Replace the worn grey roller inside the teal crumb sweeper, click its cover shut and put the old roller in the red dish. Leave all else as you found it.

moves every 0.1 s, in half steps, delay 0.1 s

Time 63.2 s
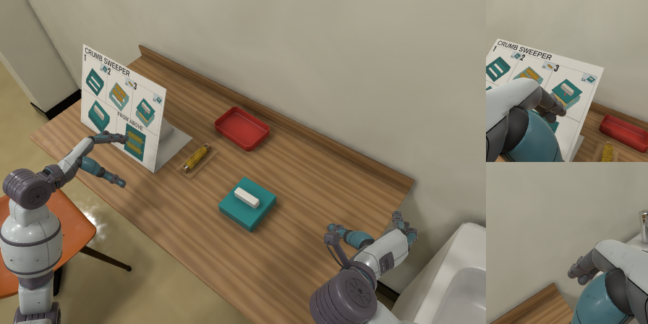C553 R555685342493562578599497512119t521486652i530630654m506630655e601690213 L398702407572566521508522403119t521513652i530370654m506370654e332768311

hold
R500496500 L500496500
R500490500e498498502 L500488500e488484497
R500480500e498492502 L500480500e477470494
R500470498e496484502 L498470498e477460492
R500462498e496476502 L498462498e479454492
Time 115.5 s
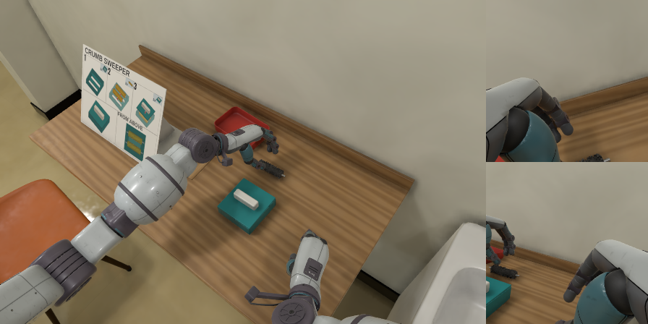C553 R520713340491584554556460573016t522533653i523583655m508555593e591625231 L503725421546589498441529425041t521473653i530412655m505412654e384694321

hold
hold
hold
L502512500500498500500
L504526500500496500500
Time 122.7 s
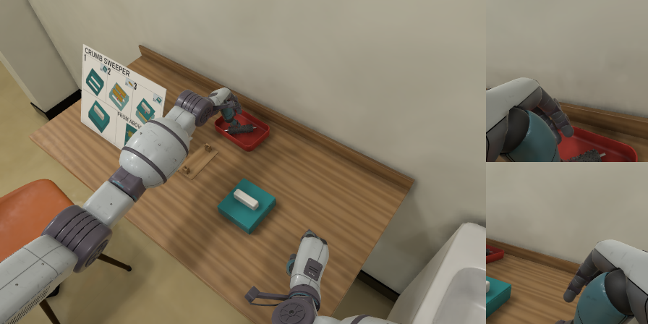C553 R520713340491584554556460573016t522533653i523583655m508555593e591625231 L479720462537592509503509400035t521470653i530415655m505415654e396678334

L488446443
L489456451
L492468465
L496482476
L497490488
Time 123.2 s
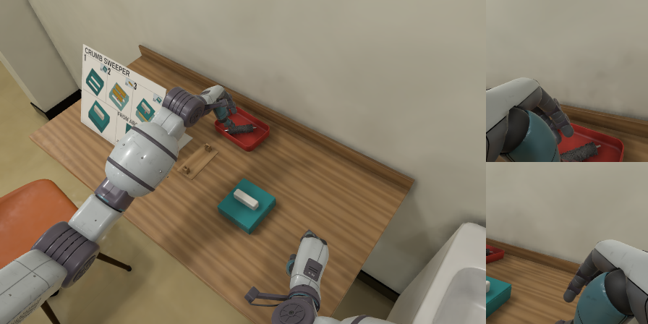C553 R520713340491584554556460573016t522533653i523583655m508555593e591625231 L476707449537592510503509400035t521470653i530415655m505415654e387686329

hold
hold
hold
hold
hold
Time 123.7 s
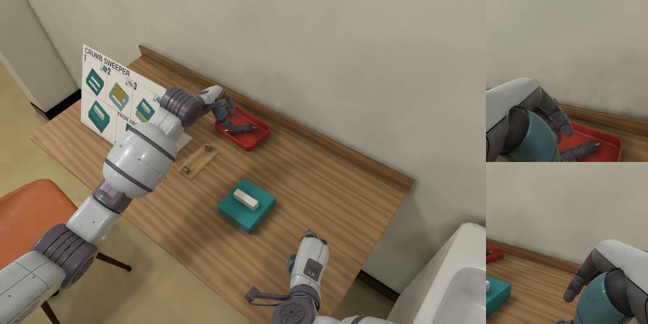C553 R520713340491584554556460573016t522533653i523583655m508555593e591625231 L475705447537592509503508400035t521470653i530415655m505415654e386686328

hold
hold
hold
hold
hold
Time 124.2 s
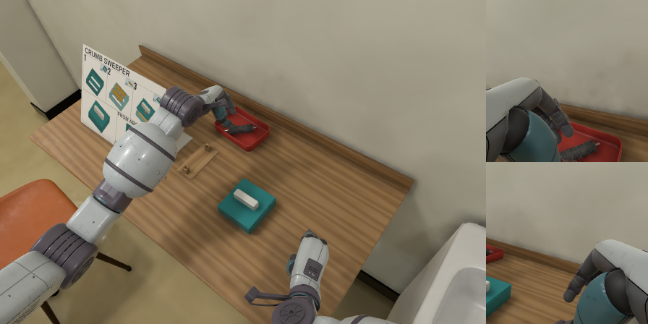C553 R520713340491584554556460573016t522533653i523583655m508555593e591625231 L475705447537592509503508400035t521470653i530415655m505415654e386686328

done
